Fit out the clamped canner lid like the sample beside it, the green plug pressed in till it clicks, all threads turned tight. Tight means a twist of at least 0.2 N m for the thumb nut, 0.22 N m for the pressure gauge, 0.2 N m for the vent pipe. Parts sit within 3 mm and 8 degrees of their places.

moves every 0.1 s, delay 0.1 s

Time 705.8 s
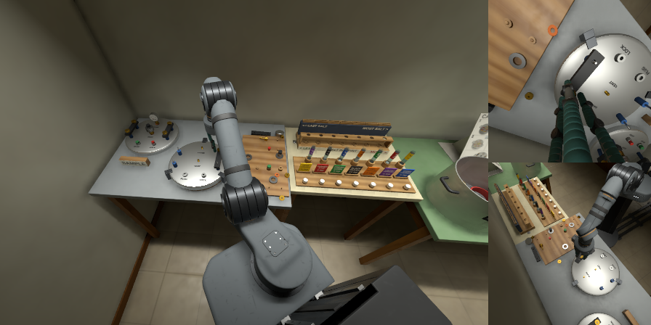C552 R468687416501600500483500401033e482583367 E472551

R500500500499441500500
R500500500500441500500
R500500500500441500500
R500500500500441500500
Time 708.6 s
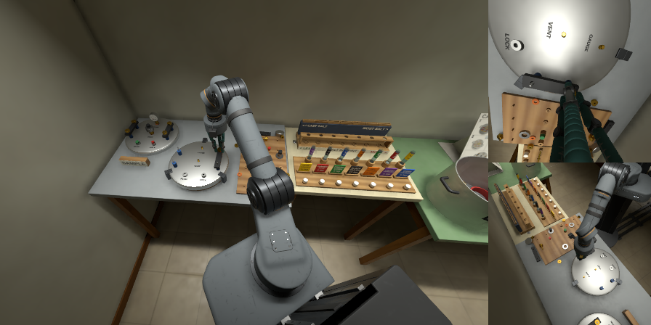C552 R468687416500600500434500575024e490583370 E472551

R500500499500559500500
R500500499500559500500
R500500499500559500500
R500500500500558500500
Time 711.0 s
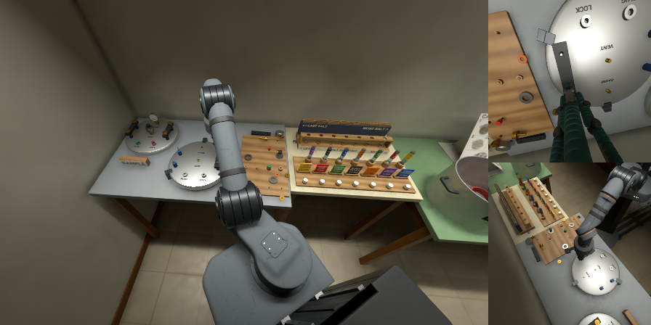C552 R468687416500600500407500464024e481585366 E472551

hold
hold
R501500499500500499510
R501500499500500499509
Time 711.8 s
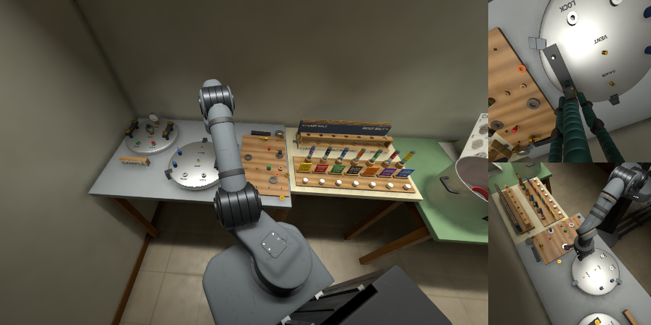C552 R468687416500600500403500474033e480585366 E472551

R500500500500454500500
R500500500499444500500
R500500500499442500500
R500500500500442500500
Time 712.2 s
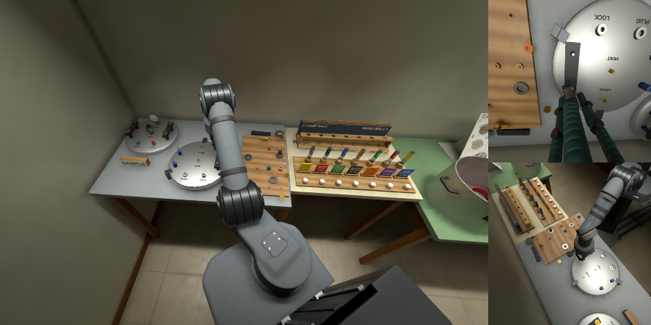C552 R468687416500600500432500427033e481584367 E472551

R500500500500441501500
R500500500500442501500
R500500500500442500500
R500500500499442500500
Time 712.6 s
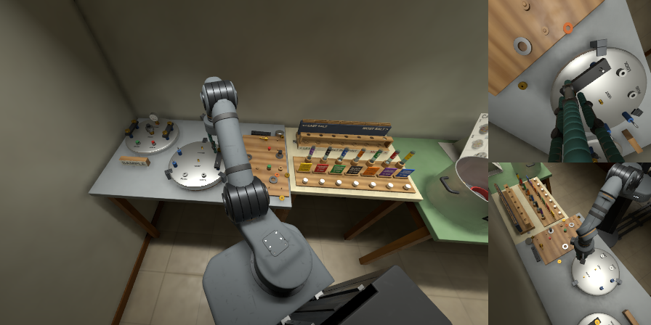C552 R468687416500600500511500401033e483583368 E472551

R500500500499441500500
R500500501500442501500
R500500500500442501500
R500500500500442500500
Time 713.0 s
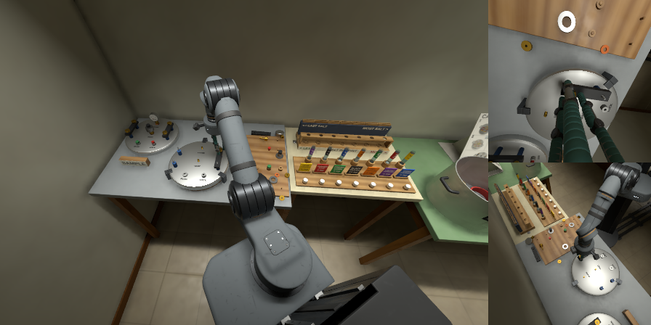C552 R468687416500600500588500453033e485582369 E472551

R500500500499442500500
R500500500499442500500
R500500501500442500500
R500500500500442501500
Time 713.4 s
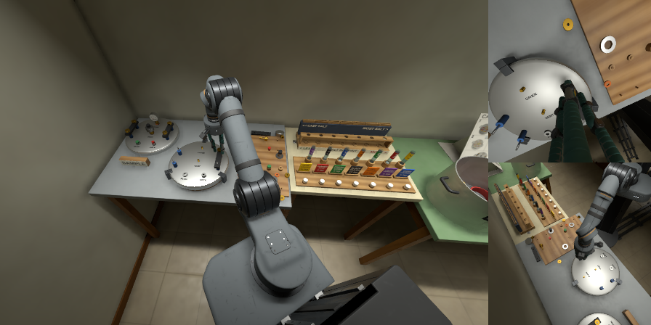C552 R468687416501600500596500526033e486582369 E472551

R500500500499442500500
R500500500499442500500
R500500500500442500500
R500500500500442501500
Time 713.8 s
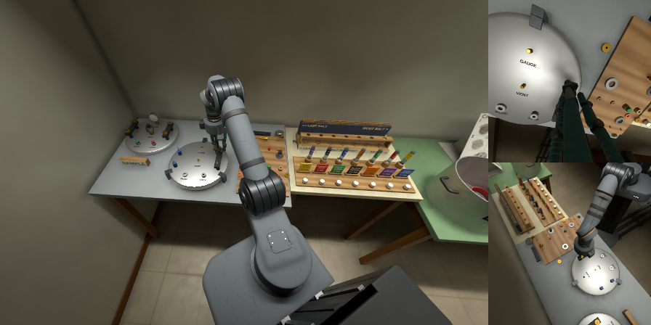C552 R468687416500600500532500595033e488582370 E472551

R500500500500442500500
R500500500500442500500
R500500500499441500500
R500500500499441500500
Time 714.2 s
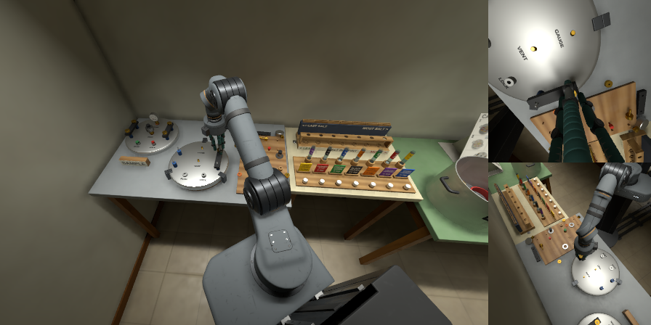C552 R468687416500600500449500586033e490583370 E472551

R500500500500446500482
R500500500500466500500
R500500500500488500500
hold
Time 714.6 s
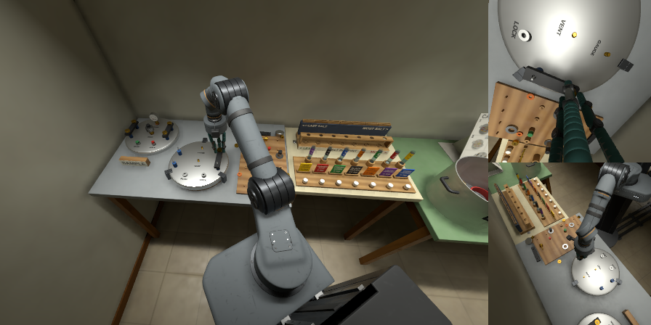C552 R468687416500600500408500540026e490583371 E472551

hold
hold
hold
hold
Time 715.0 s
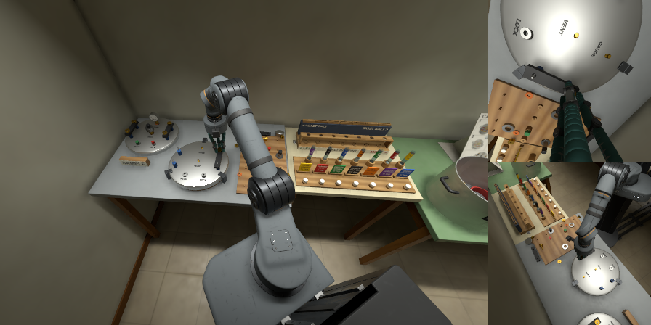C552 R468687416500600500408500540024e490583370 E472551

R500500499500504500500
R500500499500524500500
R500500499500545500500
R500500499500556500500
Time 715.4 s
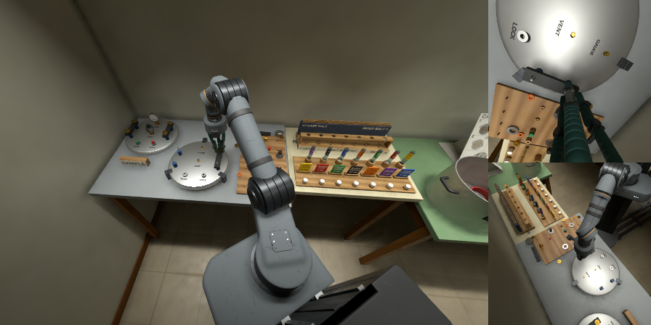C552 R468687416500600500420500560024e490583370 E472551

R500500499500559500500
R500500499500559500500
R500500499500559500500
R500500499500559500500
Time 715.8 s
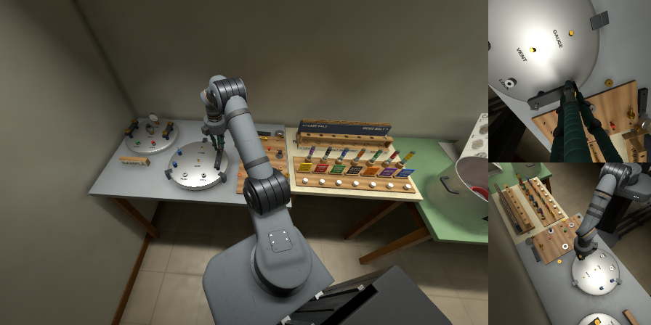C552 R468687416500600500493500600024e488582370 E472551

R500500499500558500500
R500500499500559500500
R500500500500559499500
R499500500500559499500
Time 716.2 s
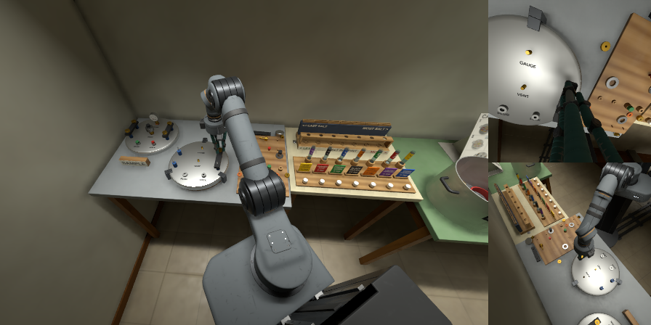C552 R468687416500600500572500570024e487582370 E472551

R499500500500558500500
R500500500500558500500
R500500500500558500500
R500501500500558499500
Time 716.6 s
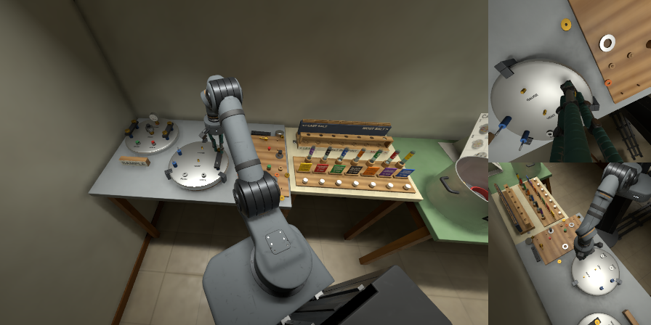C552 R468687416500600499600500491024e485582369 E472551

R500501500500559499500
R500500500500559499500
R500500500500559499500
R500500500500558499500
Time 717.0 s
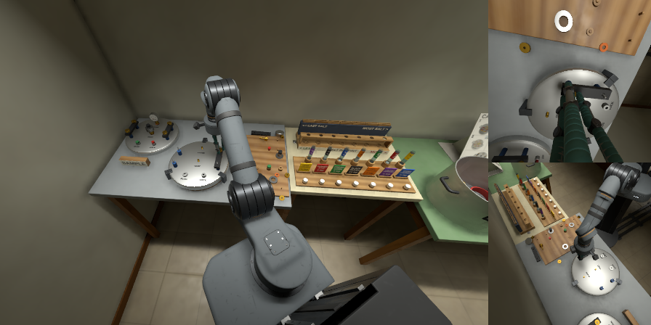C552 R468687416500600499566500425024e484583369 E472551

R500500500500558499500
R500500500500558499500
R500501500500558499500
R501500500500558499500
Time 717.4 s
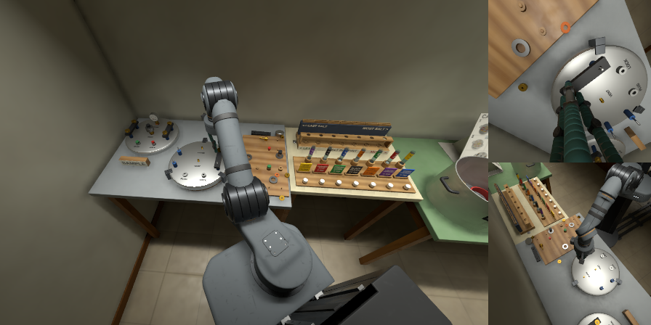C552 R468687416499600500486499401024e482583367 E472551

R501500500500558499500
R501500500500559499500
R501500500500555499500
R501500499500535499500
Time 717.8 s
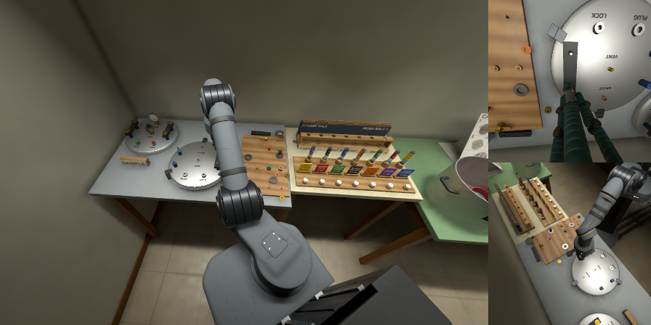C552 R468687416499600500410500456024e481585366 E472551

hold
hold
hold
R501500499499500499510
